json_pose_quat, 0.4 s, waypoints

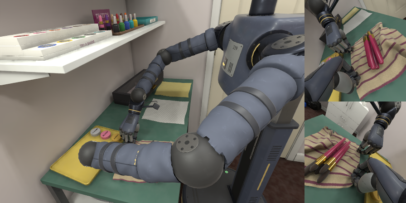R 521 61 475, 1 2 -100, 38 92 2, 0, tips 16 47 121, 21 58 126, 4 50 123, -13 51 122, -28 53 109. L 556 200 474, 0 -2 -100, 11 99 -2, 0, tips 14 -41 122, 21 -47 124, 4 -45 124, -13 -47 122, -28 -49 109. Base. Camera 368 624 1021, 8 -86 -50, -100 -6 -6
{"right": {"position": [0.521, 0.061, 0.475], "rotation": [0.002, 0.194, 0.981, 0.011], "gripper": 0.000, "thumb": [0.016, 0.047, 0.121], "index": [0.021, 0.058, 0.126], "middle": [0.004, 0.050, 0.123], "ring": [-0.013, 0.051, 0.122], "little": [-0.028, 0.053, 0.109]}, "left": {"position": [0.556, 0.200, 0.474], "rotation": [0.003, 0.057, 0.998, -0.008], "gripper": 0.000, "thumb": [0.014, -0.041, 0.122], "index": [0.021, -0.047, 0.124], "middle": [0.004, -0.045, 0.124], "ring": [-0.013, -0.047, 0.122], "little": [-0.028, -0.049, 0.109]}, "base": [0.000, 0.000, 0.000]}

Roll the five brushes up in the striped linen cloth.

{"right": {"rotation": [0.001, 0.194, 0.981, 0.009], "thumb": [0.018, 0.063, 0.113], "index": [0.020, 0.042, 0.119], "middle": [0.005, 0.048, 0.122], "ring": [-0.013, 0.050, 0.122]}, "left": {"position": [0.556, 0.200, 0.473], "rotation": [0.000, 0.055, 0.998, -0.002], "thumb": [0.018, -0.062, 0.113], "index": [0.019, -0.032, 0.117], "middle": [0.005, -0.040, 0.121], "ring": [-0.012, -0.048, 0.122]}}
